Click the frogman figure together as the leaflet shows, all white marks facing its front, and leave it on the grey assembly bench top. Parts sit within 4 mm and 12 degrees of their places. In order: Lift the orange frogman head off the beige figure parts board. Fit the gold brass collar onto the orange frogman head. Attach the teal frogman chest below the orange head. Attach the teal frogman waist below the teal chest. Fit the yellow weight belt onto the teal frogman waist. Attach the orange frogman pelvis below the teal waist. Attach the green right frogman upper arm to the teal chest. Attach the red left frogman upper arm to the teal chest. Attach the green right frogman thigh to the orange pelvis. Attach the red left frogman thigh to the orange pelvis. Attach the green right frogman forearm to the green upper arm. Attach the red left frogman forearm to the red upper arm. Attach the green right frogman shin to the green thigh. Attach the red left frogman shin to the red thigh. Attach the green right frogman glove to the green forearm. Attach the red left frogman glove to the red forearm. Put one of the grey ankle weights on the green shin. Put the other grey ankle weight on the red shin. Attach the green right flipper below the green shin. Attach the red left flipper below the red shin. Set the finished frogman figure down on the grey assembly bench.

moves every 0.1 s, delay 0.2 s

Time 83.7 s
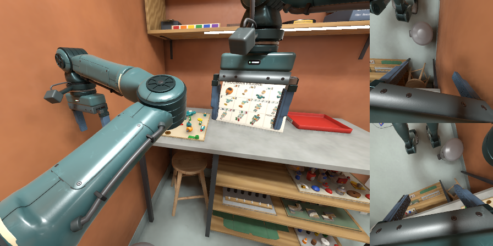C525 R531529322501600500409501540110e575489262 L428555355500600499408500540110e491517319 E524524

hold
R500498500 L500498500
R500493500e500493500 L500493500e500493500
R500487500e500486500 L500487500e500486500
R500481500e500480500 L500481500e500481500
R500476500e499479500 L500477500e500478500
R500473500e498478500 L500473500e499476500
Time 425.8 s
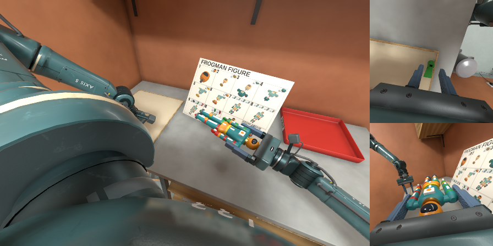C544 R543591337424494564565500576101e604574231 L452619349500600500458500409039e408510321 E547544

L500515500
L500512499
L500507499
L500503500
hold
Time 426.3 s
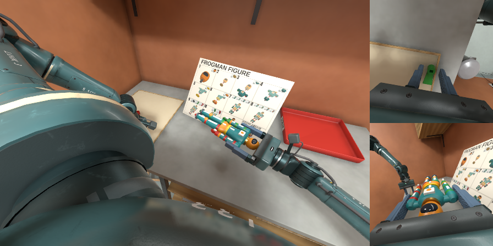C544 R543591337424494564565500576101e604574231 L452627349500600500457500410039e409515325 E547544

hold
hold
L500500500501500501461
hold
L500500500500500500500
hold
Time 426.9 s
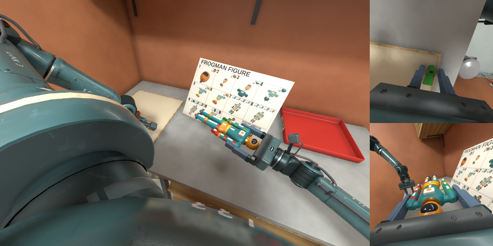C544 R543591337424494564565500576101e604574231 L452627350500600501457500410030e409515326 E547544

hold
hold
hold
hold
L500495500
L500490501500502500500
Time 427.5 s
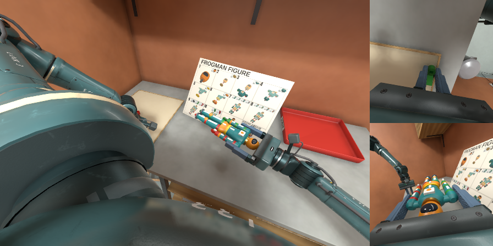C544 R543591337424494564565500576101e604574231 L452627350500600500457500410019e409515326 E547544

L501485504500507500500
L502482508500513500500
L503488515500523500500
L503497520500529500500
L503508517499525499500
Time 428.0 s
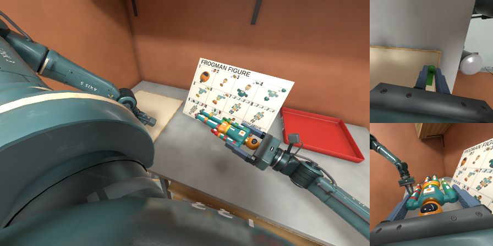C544 R543591337424494564565500576101e604574231 L452621352500600500445500417019e409512323 E547544

L502514511500517500500
L501515505500509500500
L501513502
L500509500
hold
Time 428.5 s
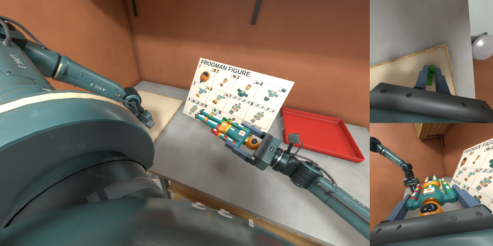C544 R543591337424494564565500576101e604574231 L454626359500600500421500439019e410518327 E547544

L499501500
hold
hold
L500501500500500500520
hold
hold
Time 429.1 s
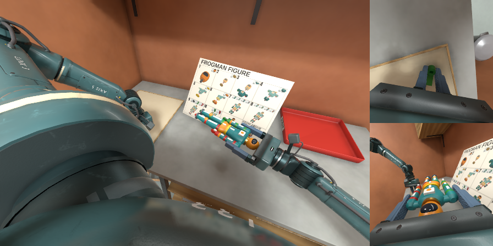C544 R543591337424494564565500576101e604574231 L453627359500600500421500439019e410519328 E547544

hold
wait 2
L500498500
L500495500
L500489500
L500482500498500499500
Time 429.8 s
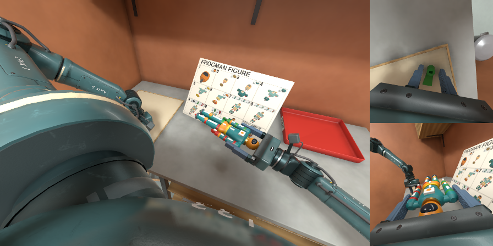C544 R543591337424494564565500576101e604574231 L454627358500600500421500439039e410519328 E547544

L499480500494500495500
L499485501488500491500
L498493502482500486500
L499497503477500483500
L499498503475500481500
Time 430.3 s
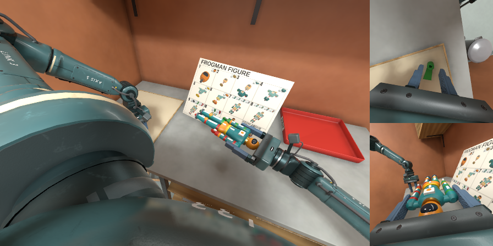C544 R543591337424494564565500576101e604574231 L453620359506599491421500439039e409515325 E547544

L499497503475500480500
L499497504476500481500
L499497504477500482500
L498496503482500485500
L498497502488500491500
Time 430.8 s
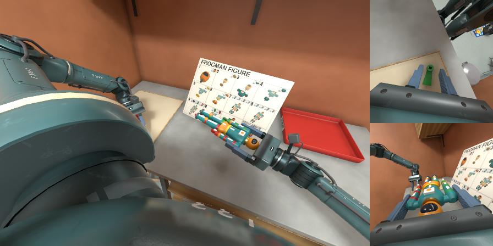C544 R543591337424494564565500576101e604574231 L452618360537579451421500439039e410530331 E547544

R500499499 L499498501494500495500
hold
L499500500499500500500
hold
hold
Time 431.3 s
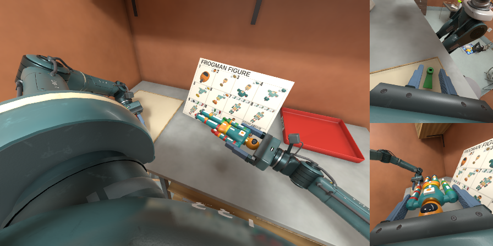C544 R543591337424494564565500576101e604574231 L451617362549560437421501439039e415540336 E547544

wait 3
L500503500
L500507499
L500512499
L500516499
L500518499
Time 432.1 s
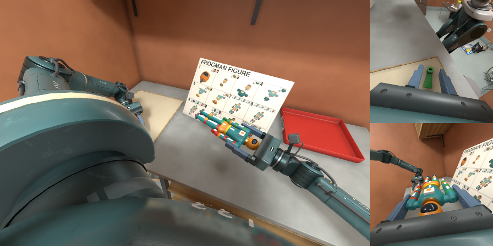C544 R543591337424494564565500576101e604574231 L451618361549560437421500439039e415541336 E547544

L500517499
L500512500
L500507500
L500504500
hold
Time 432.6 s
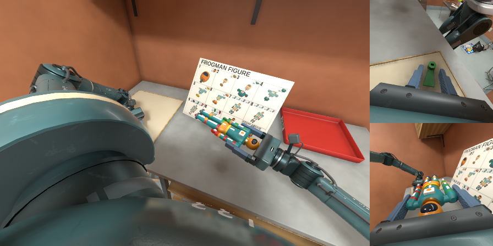C544 R543591337424494564565500576101e604574231 L451626361549560437421500439039e418546338 E547544

hold
hold
L500501500501499500461
hold
L499500500
hold
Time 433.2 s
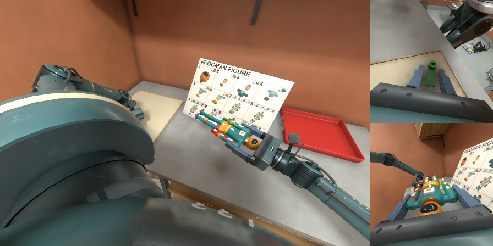C544 R543591337424494564565500576101e604574231 L451627361550560437421501438032e418547338 E547544

hold
hold
hold
L500495499
L501489499
L503477500501500502500
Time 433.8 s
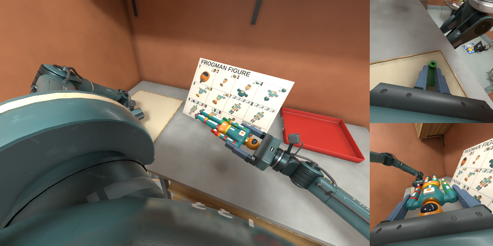C544 R543591337424494564565500576101e604574231 L451627361550560438421501438018e418546338 E547544

L508468501504500505500
L520467502510500512500
L532470502515500519500
L540471503519499523500
L543472504522499524500
